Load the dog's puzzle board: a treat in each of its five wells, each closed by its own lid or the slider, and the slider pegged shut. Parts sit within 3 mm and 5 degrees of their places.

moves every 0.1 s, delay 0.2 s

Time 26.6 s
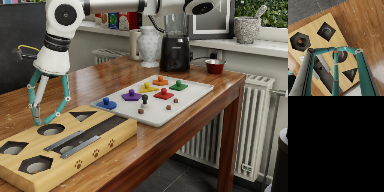C520 R428582428468595503505499600011t500489699i509505699m487508699e531503458

R483524479
R492525489
R498519496500499501500
R500511498
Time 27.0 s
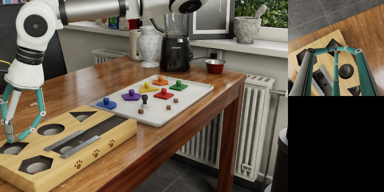C520 R418589417468595501502500600011t500489699i509505699m487508699e524503445

hold
Rt499511496i494496498m513487494
hold
hold
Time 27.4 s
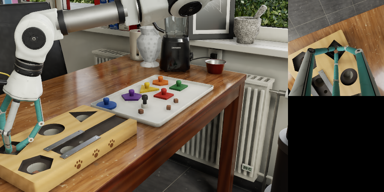C520 R418593417467595500501500600011t500489699i509505699m487508699e524504444

hold
hold
R502500500
hold
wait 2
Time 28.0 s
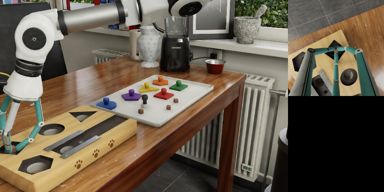C520 R418593417467594500501500600011t500489699i509505699m487508699e525504444

R501499499t500506498i497498499m506493497
Rt500501500i499500500m499500500
R501497499t500499500i501501500
R501496499t500499500i501501500m498501500
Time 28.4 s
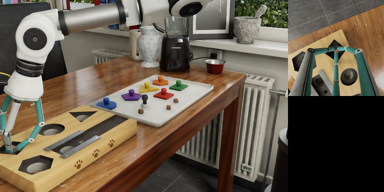C520 R418593417467594500501500600012t500489699i509505699m488508699e525504444

R501492500t500498500i502501500m497501500
R501488500i503502500m497501500e500499502
R503480502t500492500i508505500m493503500e502499508
R508475506500501500500i507504500m495502500
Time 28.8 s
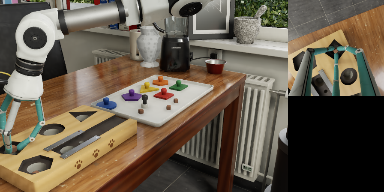C520 R418592417467594501501500600017t500486700i511506700m485509699e525504445

R521474520501502500500m498501500
R533477533502504500500
R544485544502504499500
R550492548502505499500
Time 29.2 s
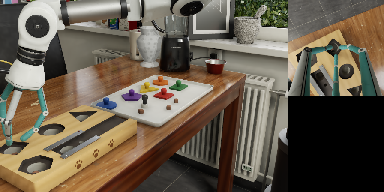C520 R421585420467594501503499600031t500479700i518511700m480511699e530504454

R553497550502505499500
R554499550503505499500e546506547
R553499549503505499500e547505543
R553499548503505498500
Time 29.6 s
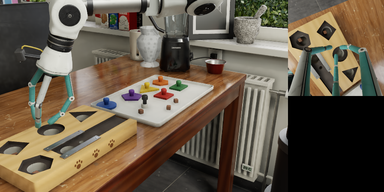C520 R437582436467594506508497600031t500478700i518511700m481511699e544506472

R553499548502505498500
R554499548502505498500
R555499548502505498500
R555499547503505499500
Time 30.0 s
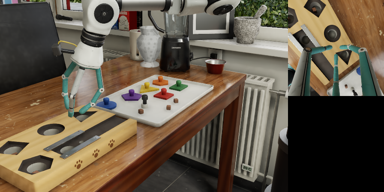C520 R455582453469594510513494599031t500478700i518511700m481511699e560506485

R555499546503505499500
R555499546502505498500
R556499546502504498500
R556499546502504498500
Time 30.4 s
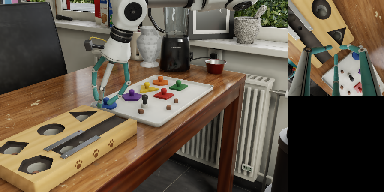C520 R473582469470594514519491598031t500478700i518511700m481511699e578503495

R556499545502504498500
R557499544502505498500
R557499544502505498500
R557499543502505498500
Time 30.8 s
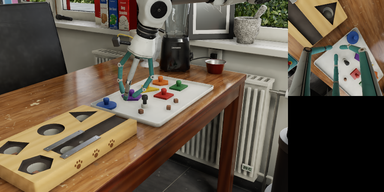C520 R491582484472595518523489597031t500478700i518511700m481511699e596498501

R557499543502505498500
R557501543502505498500
R556507541502504498500
R552516538502504499500
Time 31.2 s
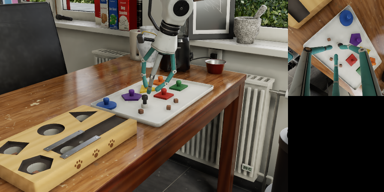C520 R510582499475595521528486595031t500478700i518511700m481511699e614491504

R542525529501503499500
R529529521501503499500
R516528510
R508523504
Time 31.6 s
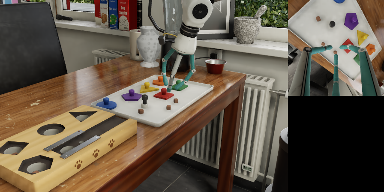C520 R527588511478595523532484593031t500478700i518511700m481511699e626487503

R503514500
hold
hold
hold
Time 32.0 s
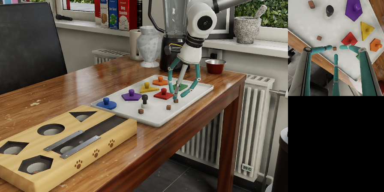C520 R530595513479595524533484593031t500478700i518511700m481511699e626489502

hold
hold
hold
R499498498
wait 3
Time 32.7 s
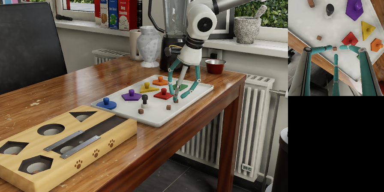C520 R529595513479595524533484593031t500478700i518511700m481511699e626489502

R500507499t500503500i497498500m502499500
R500515498t500505500i495497500m504498500
R500516498500499500500t500505500m504498500
Rt500505500i495497500m504498500
Rt500505500i495497500m504498500
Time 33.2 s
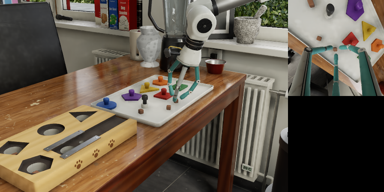C520 R529598512479595524533484593023t500482700i515509700m484510699e625491502

Rt500501500i499499500m503497500
Rt500499500m504497500
Rt500504499i494496498m504497499
Rt500509497i487493495m508495497
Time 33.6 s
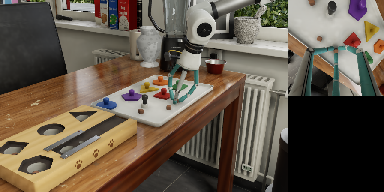C520 R529599512478595524532484593017t500486699i513508700m487508699e625491502

Rt500512496i483490493m511493495
R501496499
R501488499i487489495m510493496
R498476497t500508497i491488495m505497498
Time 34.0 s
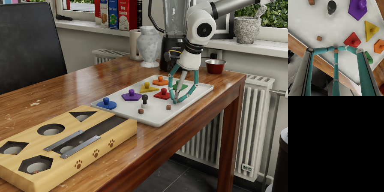C520 R529600512478595524532484593012t500487699i509508699m490507698e625491502

R494463493500499500500t500507498i494489496m503499499
R485457484500497500500
R474458471500495500500t500508498i494489496
R464466460499493500500
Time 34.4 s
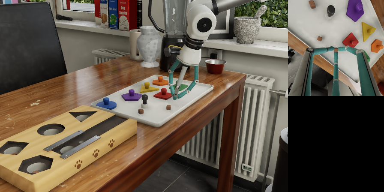C520 R528592512478595524532484593012t500487699i510508699m491505698e626488503

R457479452499492501500
R454489449499491501500
R453496446499491501500
R452498445499491500500t500509497i493488496m502499499
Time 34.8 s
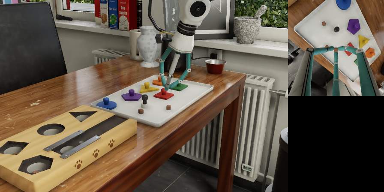C520 R517582500476595521525485596012t500487699i510507699m491506698e616491503

R453498445499490500500
R454499444499490500500
R455498444499490501500
R455499443499490501500
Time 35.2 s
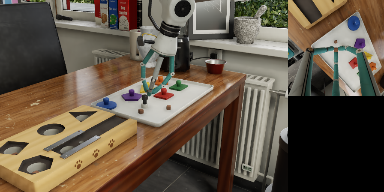C520 R501582482474595517515486598012t500486699i511507699m491506698e600499501

R456499443498490501500
R456499442498490501500m501499500
R456498442498490501500
R457498441499490501500
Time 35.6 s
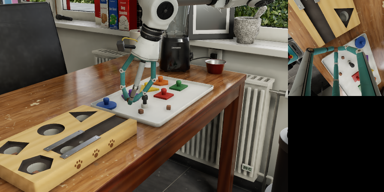C520 R486582464471595512504488599012t500486699i511507699m491506698e583504495

R458499441499491501500
R459499441499491501500
R459498440499490500500
R460500440499490500500
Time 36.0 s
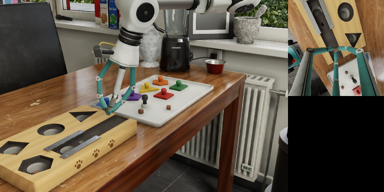C520 R471582445470595508493490599012t500486699i510507699m491506698e566508487

R461503440498490500500
R466509447498491501500
R474516458499493501500
R484521473i492489496m500499500
